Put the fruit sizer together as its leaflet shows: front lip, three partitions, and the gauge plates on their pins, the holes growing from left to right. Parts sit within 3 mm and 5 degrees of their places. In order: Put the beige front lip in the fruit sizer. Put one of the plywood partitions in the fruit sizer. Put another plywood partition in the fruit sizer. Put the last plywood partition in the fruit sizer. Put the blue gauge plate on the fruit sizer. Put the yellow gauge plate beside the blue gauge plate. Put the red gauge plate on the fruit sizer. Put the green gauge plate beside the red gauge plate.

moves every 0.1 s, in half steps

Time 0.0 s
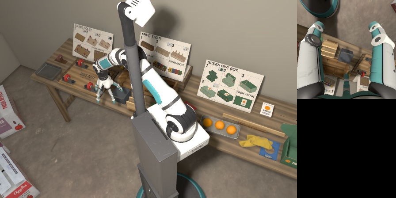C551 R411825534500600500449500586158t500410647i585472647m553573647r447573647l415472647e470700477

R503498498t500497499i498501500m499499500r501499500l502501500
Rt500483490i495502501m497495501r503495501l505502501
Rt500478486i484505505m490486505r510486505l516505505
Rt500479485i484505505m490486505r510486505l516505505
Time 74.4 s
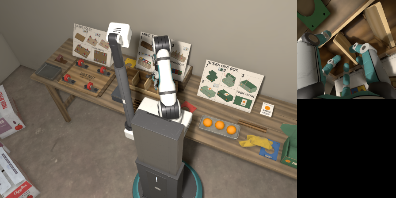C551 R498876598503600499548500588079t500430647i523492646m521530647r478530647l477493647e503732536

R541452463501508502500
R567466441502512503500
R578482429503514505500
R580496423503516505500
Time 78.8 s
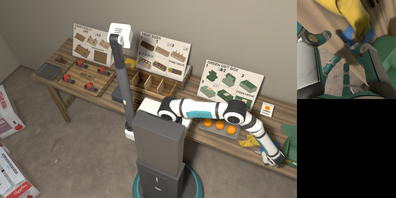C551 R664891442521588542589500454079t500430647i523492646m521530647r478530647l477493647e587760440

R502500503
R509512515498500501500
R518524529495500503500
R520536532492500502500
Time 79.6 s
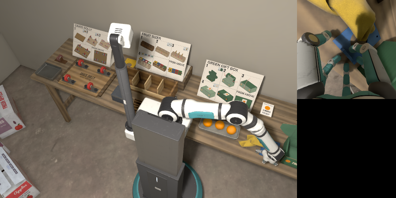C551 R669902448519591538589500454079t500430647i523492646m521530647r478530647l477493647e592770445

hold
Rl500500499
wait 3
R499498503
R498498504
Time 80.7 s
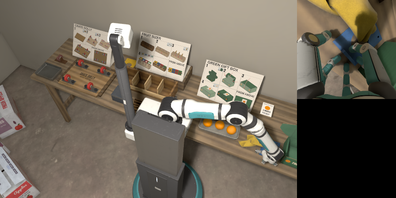C551 R669903449519591538589500454079t500430647i523492646m521530647r478529646l477493646e592770445

R495498496493500504500
R496498493492500502500
R496498493492500502500
R492498491490500506500
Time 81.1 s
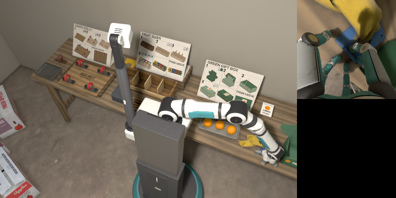C551 R668903447517593532589500454079t500430647i523492646m521530647r478529646l477493646e592769446

R489498486486500508500
R490498483485500507500
R490498483485500507500
R490498483485500507500
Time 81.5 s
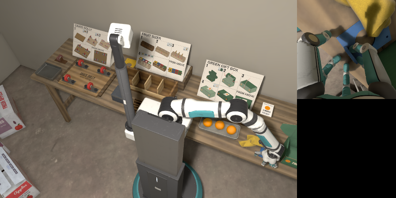C551 R666903443511597522589500454079t500430647i524492646m521530647r478529646l477493646e592768447

R490496483485500507500
R490496483486500508500
R491498485488500507500
R496498498
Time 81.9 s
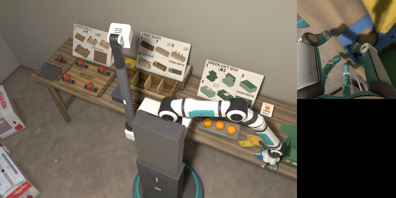C551 R665903439507599513589500454079t500430647i524492646m521530647r478529646l477493646e592767449

R501498509497500502500
R502496511
R500498504
hold
hold
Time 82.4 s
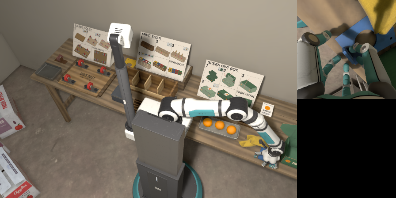C551 R665903441506599512589500454079t500430647i524492646m521530647r478529646l477493646e593768450

R499498505499504498500
R499498510499510498500
R501498509
R499498503
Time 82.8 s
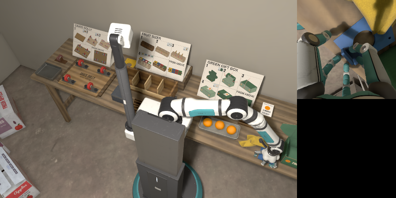C551 R665903442507599512587500450079t500430647i524492646m521530647r478529646l477493646e593767451

hold
hold
Ri493502500m495493500r504494501l507502500
Rm496494501
Ri493502500m496494501r504495501l507502500
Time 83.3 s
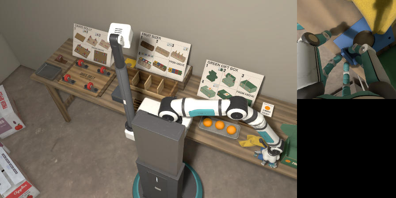C551 R665903442507599512587500450074t500430647i520493647m519526647r480526647l481494647e593767451

Ri493502500m496494501r504495501l507502500
Ri493502500m496494501r504495501l507502500
Ri493503499m496494501r504494501l508502499
Ri491503497m496494500r504494500l509503496
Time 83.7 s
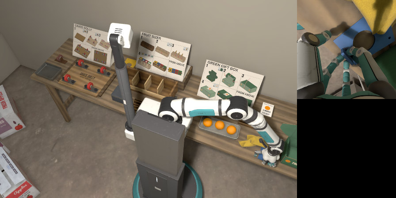C551 R665903442507599512587500450064t500430647i512496647m515520649r485521649l488496647e593767451

Ri490504496m495494500r505494500l509503496
Ri489503495m495493498r505493498l511504494
Ri489503495m494492498r506492498
Rm494491497r506492497l513502493
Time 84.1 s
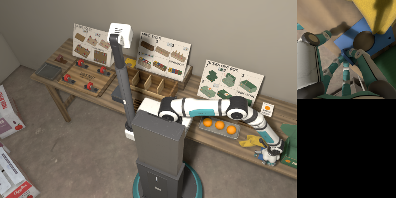C551 R665903442507599512587500451054t500430647i510498647m511514648r489514648l490498646e593767451

Rm493492496r507493497l514501492
R496498498m491491495r508492496l515500491
R489498486m492493495r508493496
R483498473
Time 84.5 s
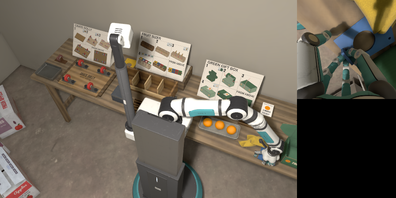C551 R665903441507599512587500450050t500430647i510496647m510511648r490511648l491496646e592766450

R478498464
R476498461
R476498461
R477498462
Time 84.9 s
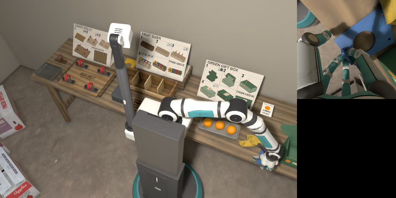C551 R660903433507599512587500450049t500430647i510496647m510510648r490510648l491495646e591765445

R477498462
R476496461
R467490461
R455482469
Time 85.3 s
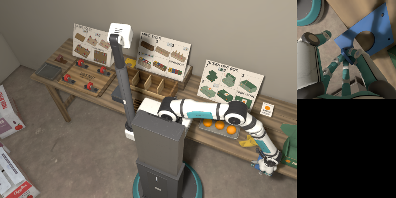C551 R655902424507599512587500451049t500430647i510496648m510510648r490510648l491495646e588763440

R436464495
R423444523
R421434543
R426436555503500501500
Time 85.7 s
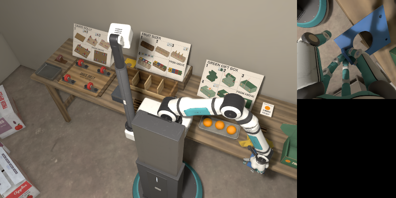C551 R642894426508599512587499450049t500430647i511496648m510510648r490510648l492495646e581747442

R431438560
R435438563
R439438570501498502500
R441440573
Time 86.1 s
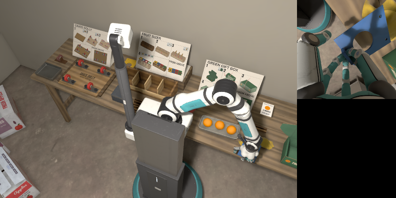C551 R625879440508599512587499451049t500430647i511496648m510510648r490510648l492495646e570730450

R443442576
R447442579
R449444582
R450446584
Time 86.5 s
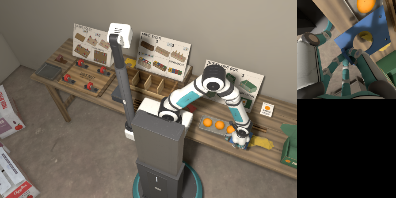C551 R614867457507599512587500451049t500430647i511496648m510510648r490510648l492495646e558718460

R453448585503500501500
R455450588
R456454590503498501500
R456456590
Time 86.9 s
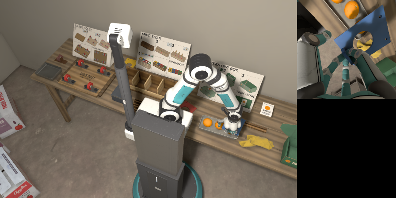C551 R604856476507599513587500451049t500430647i511496648m510510648r490510648l492495646e543709470

R457458591
R457460594
R457464594
R457466594
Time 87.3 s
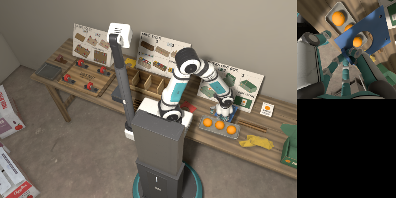C551 R594848497508599513587500452049t500430647i511496648m510510648r490510648l492495646e529705475

R455468595504498500500
R459472590
R475484555
R493494519
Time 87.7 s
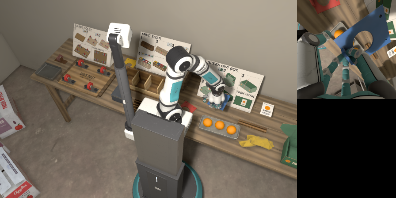C551 R586843514508599514588499452049t500430647i511496648m510510648r490510648l492495646e521704476

hold
hold
hold
hold
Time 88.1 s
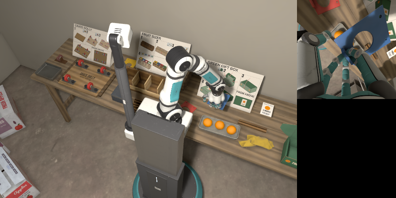C551 R586843514508599515588500452049t500430647i511496648m510510648r490510648l492495646e521704476

R502500499
hold
R502500499
hold
hold
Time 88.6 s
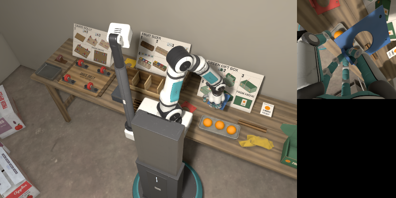C551 R586843514507599515588500452049t500430647i511496648m510510648r490510648l492495646e522704476

R479492539
R458484577
R445482594
R442486594502500499500
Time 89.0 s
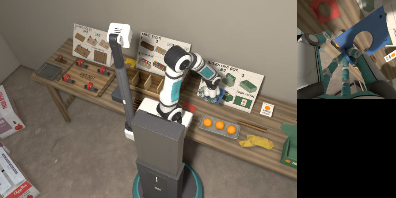C551 R580841525508599514588500452049t500430647i511496648m510510648r490510648l492495646e519704477

R440490590
R438492587
R433496585
R429500583503498501500
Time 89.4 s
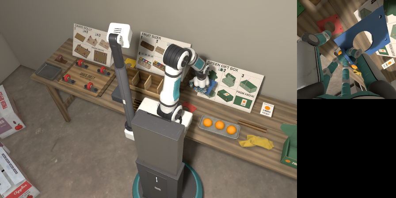C551 R567839544509599514588499452049t500430647i511496648m510510648r490510648l492495646e518704481

R427504580
R423506577
R418508573
R417512567
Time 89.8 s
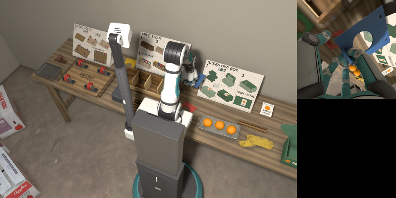C551 R550840562509599515588499453049t500430647i511496648m510510648r490510648l492495646e517705489

R415516564
R411516561
R408518556504500502500
R407518552
